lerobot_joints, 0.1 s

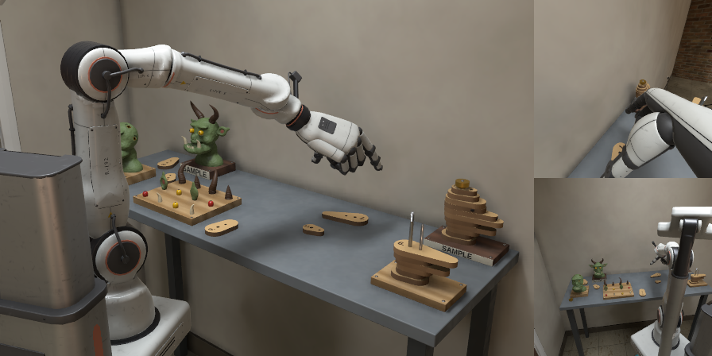R joints 35 -5 115 -49 32 94, 548 -385 1031, 59 -7 -80, -10 -99 1, 99, tips 22 -15 175, 21 148 176, 9 62 105, -14 57 94, -30 55 85. Torso joints 384. Base. Camera -864 -646 1513, 89 30 -35, 31 -95 -1
{"j1.pos": 34.9, "j2.pos": -5.3, "j3.pos": 115.1, "j4.pos": -48.7, "j5.pos": 32.2, "j6.pos": 94.4, "grip.pos": 73, "thumb_x.pos": 21.6, "thumb_y.pos": -15.5, "thumb_z.pos": 174.9, "index_x.pos": 21.2, "index_y.pos": 147.9, "index_z.pos": 175.9, "middle_x.pos": 8.9, "middle_y.pos": 61.8, "middle_z.pos": 105.1, "ring_x.pos": -13.8, "ring_y.pos": 56.7, "ring_z.pos": 94.3, "little_x.pos": -30.4, "little_y.pos": 55.1, "little_z.pos": 84.7, "t1.pos": 384.1, "forward.pos": 0.0, "left.pos": 0.0, "turn_left.pos": 0.0}

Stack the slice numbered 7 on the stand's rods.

{"j1.pos": 29.8, "j2.pos": 2.1, "j3.pos": 109.5, "j4.pos": -52.2, "j5.pos": 45.5, "j6.pos": 85.6, "grip.pos": 73, "thumb_x.pos": 21.7, "thumb_y.pos": -15.4, "thumb_z.pos": 174.9, "index_x.pos": 21.1, "index_y.pos": 148.0, "index_z.pos": 175.9, "middle_x.pos": 8.9, "middle_y.pos": 62.1, "middle_z.pos": 105.0, "ring_x.pos": -13.9, "ring_y.pos": 57.2, "ring_z.pos": 94.0, "little_x.pos": -30.0, "little_y.pos": 55.5, "little_z.pos": 84.4, "t1.pos": 384.1, "forward.pos": 0.0, "left.pos": 0.0, "turn_left.pos": 0.0}
